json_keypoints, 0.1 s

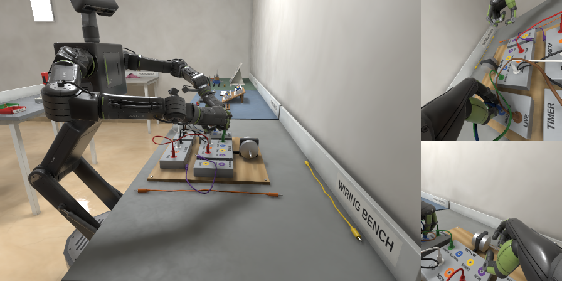R 581 -267 144, 22 60 -77, 88 22 42, 14, tips 17 26 106, 17 68 108, 6 44 74, -10 40 66, -21 39 60. L 550 5 80, 8 -4 -100, -70 71 -9, 2, tips 14 -37 124, 25 -54 126, 6 -53 125, -10 -42 56, -22 -42 51. Base. Camera 608 -1152 407, -6 94 -33, 100 7 0
{"right": {"points": [555.4, -338.8, 236.8, 566.2, -270.8, 137.0, 596.5, -263.2, 151.4], "thumb": [17.0, 26.4, 106.5], "index": [17.1, 68.0, 107.7], "middle": [6.4, 43.5, 74.1], "ring": [-9.8, 40.2, 65.9], "little": [-21.0, 38.7, 59.9]}, "left": {"points": [539.9, 9.9, 200.0, 541.9, 12.5, 79.5, 557.1, -2.8, 81.4], "thumb": [14.4, -37.2, 124.4], "index": [24.6, -54.5, 126.2], "middle": [6.0, -53.2, 124.7], "ring": [-9.9, -42.1, 56.2], "little": [-21.9, -41.9, 50.8]}, "base": [0.0, 0.0, 0.000]}

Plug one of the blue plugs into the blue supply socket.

{"right": {"points": [555.4, -339.2, 236.6, 566.3, -271.1, 136.8, 596.5, -263.5, 151.2], "thumb": [17.0, 26.3, 106.4], "index": [16.8, 67.8, 107.6], "middle": [6.5, 43.5, 73.4], "ring": [-9.9, 40.3, 65.4], "little": [-20.7, 38.6, 60.0]}, "left": {"points": [540.8, 12.8, 194.9, 543.3, 15.0, 74.5, 557.3, 0.8, 76.2], "thumb": [16.6, -50.5, 120.1], "index": [21.9, -46.5, 123.1], "middle": [5.5, -48.8, 122.9], "ring": [-10.0, -42.3, 56.1], "little": [-21.5, -41.5, 51.0]}, "base": [0.0, -0.1, 0.000]}
